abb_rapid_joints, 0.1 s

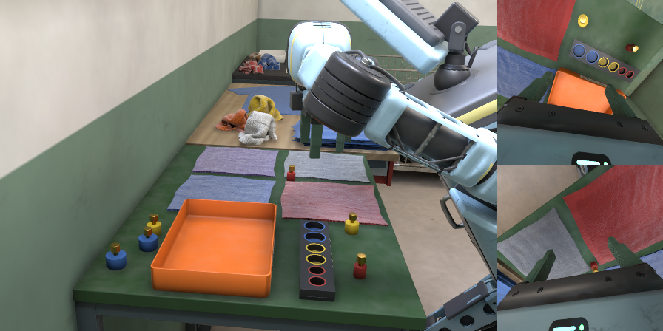R joints 102 68 -46 141 106 -111 86, 328 -287 131, 0 1 -100, 22 97 1, 99. L joints 148 23 -88 106 -63 94 -82, 415 50 221, 0 -1 -100, -24 97 -1, 99. Torso joints 338. Base. Camera 391 1072 530, 14 -93 -33, -99 -16 2
T_ROB_R: MoveAbsJ [101.8,67.7,-46.2,141.1,105.9,-111.1,86.5], vmax, fine, tool0;
T_ROB_R: g_MoveTo 99.3;
T_ROB_L: MoveAbsJ [148.1,22.8,-88.2,106.0,-63.0,94.0,-81.5], vmax, fine, tool0;
T_ROB_L: g_MoveTo 99.3;
Set_torso [337.9];
Set_base [0.0,0.0,0.0];

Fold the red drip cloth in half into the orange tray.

T_ROB_R: MoveAbsJ [104.9,68.2,-49.4,140.1,106.3,-110.0,93.7], vmax, fine, tool0;
T_ROB_R: g_MoveTo 94.3;
T_ROB_L: MoveAbsJ [148.6,21.5,-89.4,106.8,-62.4,91.8,-71.7], vmax, fine, tool0;
T_ROB_L: g_MoveTo 94.3;
Set_torso [335.0];
Set_base [0.0,0.1,0.0];
